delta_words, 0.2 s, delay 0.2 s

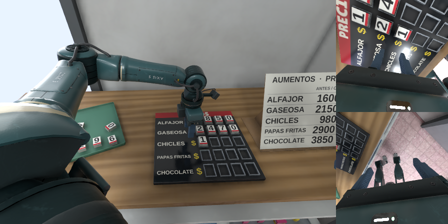R 335 237 113, 0 100 0, 76 0 -64, 110. L 78 435 418, 2 100 0, 15 0 -99, 42. Base. Head 40 40. Camera 511, 0 64 77, 100 0 0

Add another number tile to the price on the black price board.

R right 0 L left 110 up 6 away 26 ccw 13 B500500500
